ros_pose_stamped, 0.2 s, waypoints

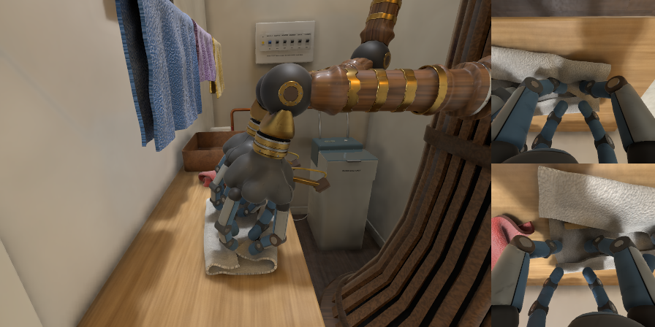R 588 90 890, 37 1 -93, 65 71 27, 60, tips 0 -39 179, 40 0 179, 0 40 179, -40 0 179. L 554 237 893, 27 0 -96, -68 70 -19, 37, tips 0 29 178, 27 0 178, 0 -28 178, -27 0 178. Base. Camera 534 632 1202, 3 -93 -36, -100 -2 -3
right_pose: {position: {x: 0.5876, y: 0.0903, z: 0.8904}, orientation: {x: 0.373, y: 0.908, z: 0.075, w: 0.175}}
right_gripper: {position: 0.0595}
right_thumb: {thumb_x: 0.0000, thumb_y: -0.0394, thumb_z: 0.1786}
right_index: {index_x: 0.0396, index_y: 0.0002, index_z: 0.1786}
right_middle: {middle_x: 0.0002, middle_y: 0.0397, middle_z: 0.1790}
right_ring: {ring_x: -0.0397, ring_y: -0.0003, ring_z: 0.1790}
left_pose: {position: {x: 0.5538, y: 0.2368, z: 0.8931}, orientation: {x: -0.381, y: 0.914, z: -0.051, w: 0.126}}
left_gripper: {position: 0.0366}
left_thumb: {thumb_x: 0.0000, thumb_y: 0.0287, thumb_z: 0.1782}
left_index: {index_x: 0.0274, index_y: -0.0002, index_z: 0.1775}
left_middle: {middle_x: 0.0001, middle_y: -0.0275, middle_z: 0.1776}
left_ring: {ring_x: -0.0274, ring_y: 0.0000, ring_z: 0.1776}
base: {forward: 0.0000, left: 0.0000, turn_left: 0.000}

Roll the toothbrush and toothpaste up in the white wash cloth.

right_pose: {position: {x: 0.5872, y: 0.0905, z: 0.8890}, orientation: {x: 0.373, y: 0.908, z: 0.076, w: 0.174}}
right_gripper: {position: 0.0613}
right_thumb: {thumb_x: 0.0000, thumb_y: -0.0413, thumb_z: 0.1794}
right_index: {index_x: 0.0416, index_y: -0.0008, index_z: 0.1796}
right_middle: {middle_x: 0.0002, middle_y: 0.0399, middle_z: 0.1791}
right_ring: {ring_x: -0.0399, ring_y: -0.0003, ring_z: 0.1791}
left_pose: {position: {x: 0.5443, y: 0.2383, z: 0.8932}, orientation: {x: -0.381, y: 0.914, z: -0.050, w: 0.126}}
left_gripper: {position: 0.0377}
left_thumb: {thumb_x: 0.0000, thumb_y: 0.0288, thumb_z: 0.1785}
left_index: {index_x: 0.0287, index_y: -0.0002, index_z: 0.1783}
left_middle: {middle_x: 0.0001, middle_y: -0.0288, middle_z: 0.1784}
left_ring: {ring_x: -0.0286, ring_y: 0.0000, ring_z: 0.1784}
base: {forward: -0.0001, left: 0.0000, turn_left: 0.000}
